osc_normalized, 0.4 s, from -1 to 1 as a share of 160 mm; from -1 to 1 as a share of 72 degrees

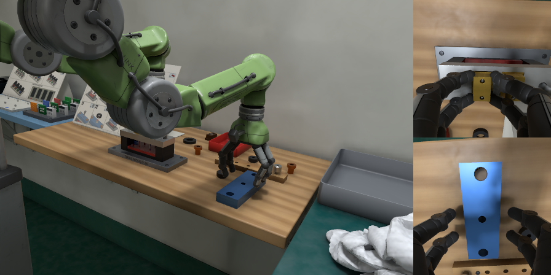R 394 -334 50, 0 0 -100, 21 98 0, 70, tips 19 -43 146, 18 43 147, -18 43 147, -18 -43 147. L 469 -26 95, -2 0 -100, 17 99 0, 19, tips 18 17 146, 18 -17 146, -18 -17 146, -18 17 146. Base. Camera -333 -485 388, 89 32 -32, 36 -93 7

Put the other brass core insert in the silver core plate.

[-0.013, 0.001, -0.202, -0.002, -0.005, 0.007, -0.10, 0.000, 0.000, 0.000, 0.000, 0.000, 0.000, 0.000, 0.000, 0.000, 0.000, 0.000, 0.000, 0.000, 0.000, 0.000, 0.000, 0.000, 0.000, 0.65, 0.000, 0.094, 0.033, 0.000, -0.122, 0.047, 0.000, -0.129, 0.051, 0.000, 0.127, 0.047, 0.000, 0.000, 0.000]
